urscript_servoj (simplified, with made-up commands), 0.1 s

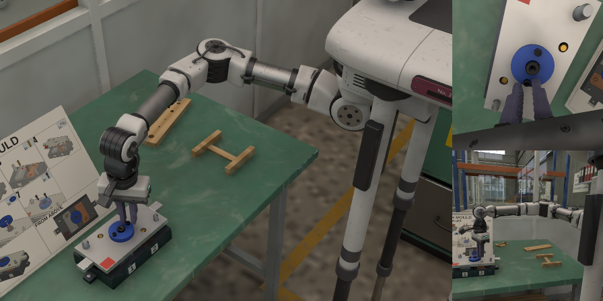R joints -15 98 -95 87 -82 85 -21, 544 485 889, 0 1 -100, 85 53 1, 14. Torso joints 604. Base. Camera -254 1119 1935, 48 -60 -64, -78 -62 0
servoj([-0.2541, 1.7143, -1.6516, 1.5169, -1.4291, 1.4904, -0.3678])
rq_move(221)
set_torso([0.604])
set_base([0.000, 0.000, 0.0000])

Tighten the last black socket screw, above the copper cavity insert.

servoj([-0.2518, 1.7041, -1.6407, 1.5168, -1.4443, 1.4940, -0.6732])
rq_move(254)
set_base([0.000, 0.000, -0.0001])
